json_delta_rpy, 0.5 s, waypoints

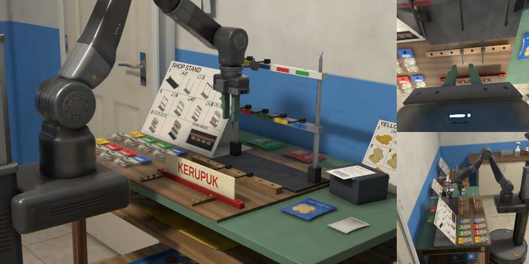R 564 -56 196, 0 0 -100, 1 -100 0, 28. Base. Camera -607 -1383 617, 60 76 -26, 78 -62 1

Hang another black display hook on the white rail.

{"arm": {"position": {"x": 1.2, "y": 4.2, "z": -150.9}, "rotation": {"roll": 0.0, "pitch": 0.1, "yaw": 0.0}}, "base": {"forward": 0.0, "left": 0.1, "turn_left": 0.0}}
